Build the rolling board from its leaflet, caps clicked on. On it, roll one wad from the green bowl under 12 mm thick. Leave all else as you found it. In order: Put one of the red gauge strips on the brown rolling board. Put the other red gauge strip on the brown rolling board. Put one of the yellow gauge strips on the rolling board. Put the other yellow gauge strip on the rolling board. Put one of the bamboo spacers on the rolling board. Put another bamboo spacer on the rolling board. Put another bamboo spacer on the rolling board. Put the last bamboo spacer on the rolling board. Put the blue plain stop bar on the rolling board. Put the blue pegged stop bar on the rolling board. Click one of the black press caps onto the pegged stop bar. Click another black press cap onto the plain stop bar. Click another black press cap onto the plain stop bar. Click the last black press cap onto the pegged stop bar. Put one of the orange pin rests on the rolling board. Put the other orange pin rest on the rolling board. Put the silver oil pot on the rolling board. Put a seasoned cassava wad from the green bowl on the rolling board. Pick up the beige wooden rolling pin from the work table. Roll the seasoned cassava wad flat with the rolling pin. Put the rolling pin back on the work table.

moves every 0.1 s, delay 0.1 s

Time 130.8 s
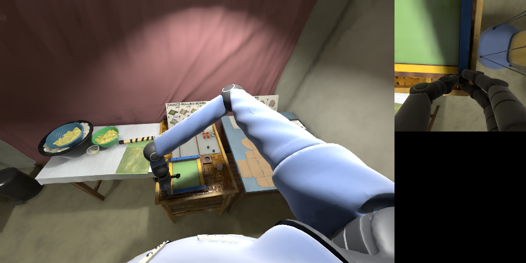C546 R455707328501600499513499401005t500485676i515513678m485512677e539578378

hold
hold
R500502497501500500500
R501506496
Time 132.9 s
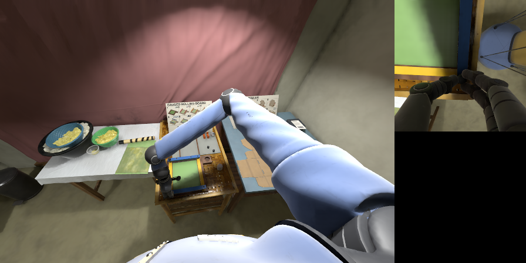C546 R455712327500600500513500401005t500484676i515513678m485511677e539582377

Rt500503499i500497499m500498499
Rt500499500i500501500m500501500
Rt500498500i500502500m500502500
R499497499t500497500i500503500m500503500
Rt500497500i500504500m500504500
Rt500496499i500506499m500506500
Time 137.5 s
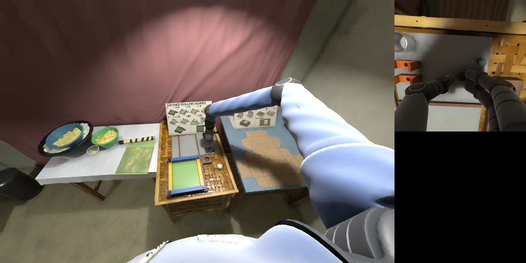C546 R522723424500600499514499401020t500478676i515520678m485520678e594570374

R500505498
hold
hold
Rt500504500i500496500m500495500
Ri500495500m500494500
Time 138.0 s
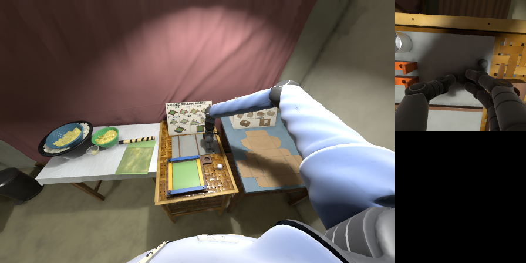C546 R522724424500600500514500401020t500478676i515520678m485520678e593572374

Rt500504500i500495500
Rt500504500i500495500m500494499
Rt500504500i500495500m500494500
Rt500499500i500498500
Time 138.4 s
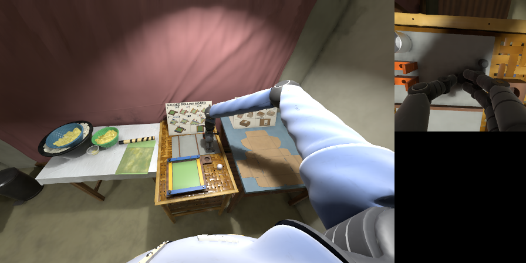C546 R522724424500600500514500401009t500483677i515515678m485514678e594572374

Rt500504498i500496498m500497498
Rt500510495i500493496m500494496
R499498499t500514494i500492496m500493496
R499492499t500510497i500494498m500495498
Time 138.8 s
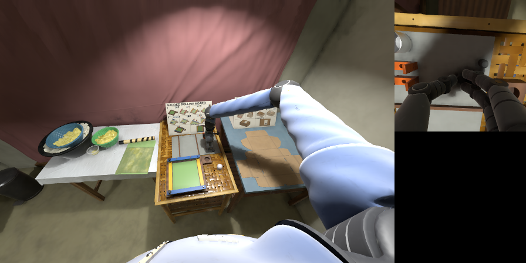C546 R522724424500600500514500401006t500484676i515513677m485511677e594572374

R499484499t500509497i500493498
R500471499i500492497
R499461497i500491497m500494498
R497458487t500510496i500490496m500493497e511474499
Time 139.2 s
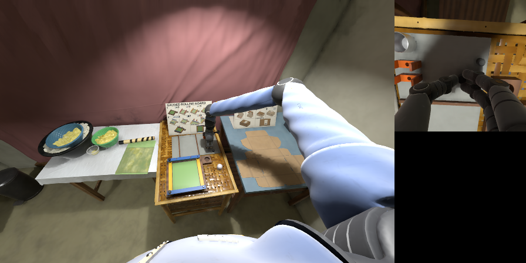C546 R522716424500600500514500401005t500485676i515514678m485511677e597565373

R495463474t500512495i500489496m500492497
R493477460t500513495i500489496m500491497
R492492451m500492497
R492500446i500488495
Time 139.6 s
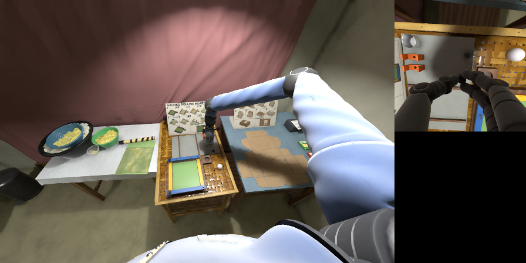C546 R520704411500600500514500401004t500485676i515514678m485510677e604559372

R491500446i500487495e507505497
R491500446e505503498
R491499446e502503499
R491499445
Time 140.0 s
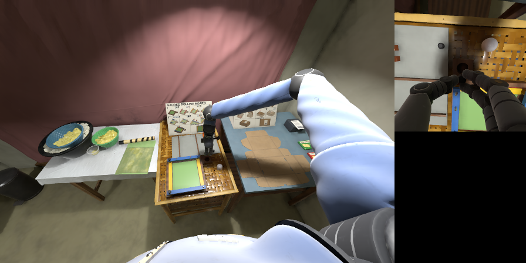C546 R516703388500600500514500401003t500485676i515513678m485509677e607559371

R492499446
R492500446
R491499447e493509501
R491499446e492508502
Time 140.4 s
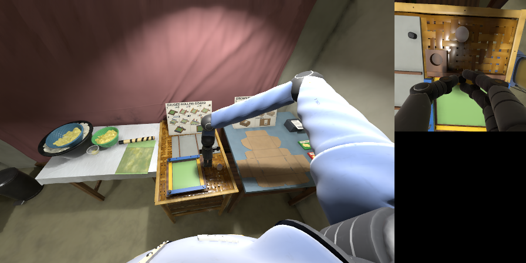C546 R513703366500600500514500401004t500485676i515513678m485509677e606562371

R491500446e490509503
R492500446
R492500449
R494506463
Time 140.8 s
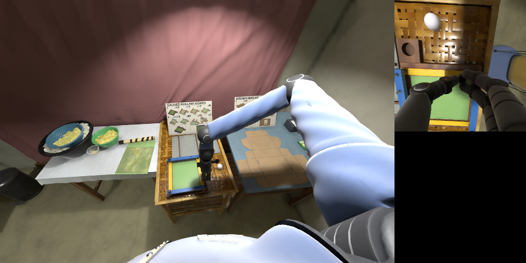C546 R510703343500600500514500401004t500485676i515513678m485509677e600567373

R496512478
R498509491
hold
hold
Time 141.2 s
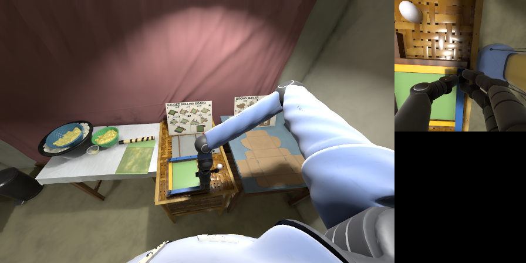C546 R508707335500600500514500401004t500485676i515513678m485509677e597572373

hold
R499503498
R498506498
R499508499501500499500t500513494i500487495m500494498
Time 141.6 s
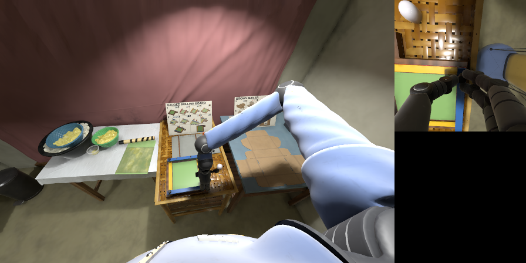C546 R508708335500600500514500401004t500485676i515513678m485509677e597572373

R499508500
R499509499
R499509498
R500509498e503504499
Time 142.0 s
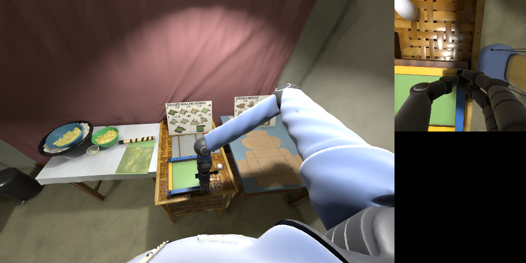C546 R508712335501600500514500401003t500486676i515513678m485509677e596576373

R500512499
Ri500489497m500492497
hold
R499505499
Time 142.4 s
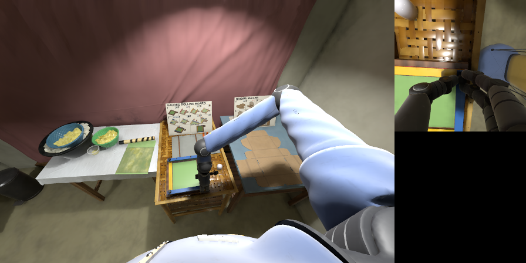C546 R508713336501600500514500401003t500485675i515512677m485508676e595576374

R499500499
R500496499
R500493499
hold
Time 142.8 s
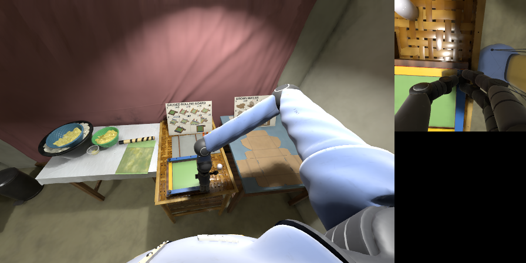C546 R508712335501600500514500401003t500485676i515513678m485509677e595575373

R499494498
hold
hold
hold
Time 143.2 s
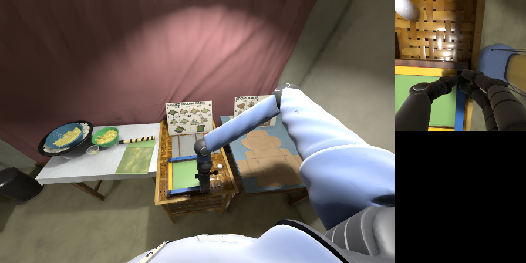C546 R508712335501600500514500401003t500485676i515513678m485509677e595575373

R500498499t500516493i500486493m500490495
R500499499t500515493i500487494
Rt500505498i500496498m500496498
Rt500499500i500501500m500501500
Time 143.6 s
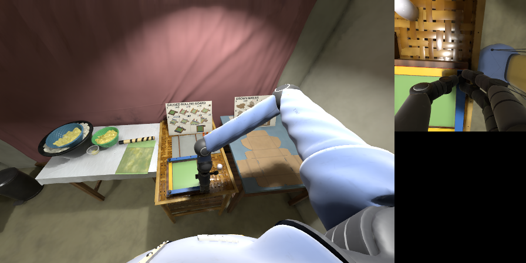C546 R508712335501600500514500401004t500485676i515513678m485509677e596575373

Rt500498500i500502500m500503500
Rt500497500i500503500m500504500
Rt500496500i500504500m500504500
Rt500494500i500507499m500510500
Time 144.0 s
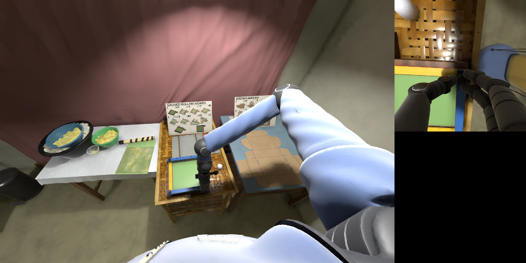C546 R508712335500600500514500401011t500481676i515517679m485513677e596575373

Rt500497500m500510500
Ri500503500
Rm500502501
Ri500499500
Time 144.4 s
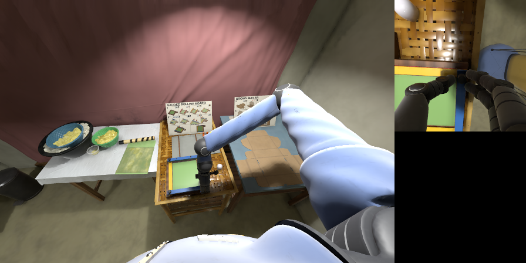C546 R508712335500600500514500401021t500478676i515522678m485522678e596575373

R499495499
R499492499m500499500
R499490499
R499490499
R499493499
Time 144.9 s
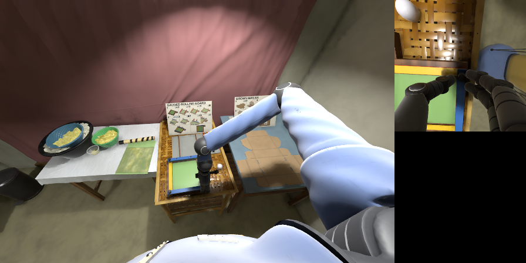C546 R508709335500600500514500401021t500478676i515521678m485521678e596573373

hold
hold
Rt500504500i500495500m500495500
hold
Rt500504500i500495500m500495500
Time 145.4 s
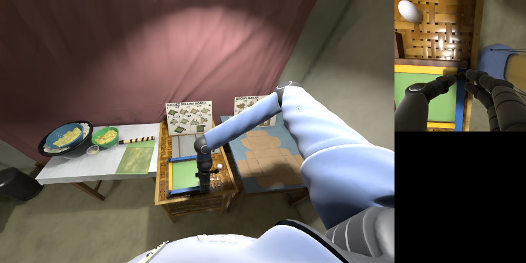C546 R508708335500600500514500401019t500479676i515520678m485520678e596572373

Rt500504500i500495500m500495500
Rt500504500i500495500m500495500
Rt500504500i500495500m500495500
Rt500504500i500495500m500495500
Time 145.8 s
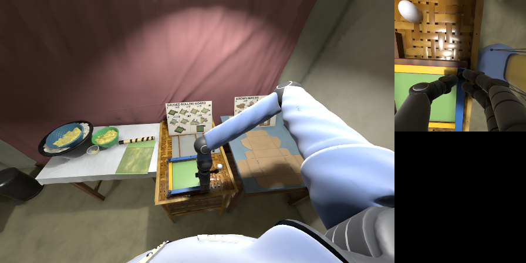C546 R508708335500600500514500401006t500485676i515513678m485513678e596573373

Rt500504500i500495500m500495500
Rt500504500i500496500m500496500
Rt500499500i500499500m500499500
R499500499t500506498i500495498m500494498
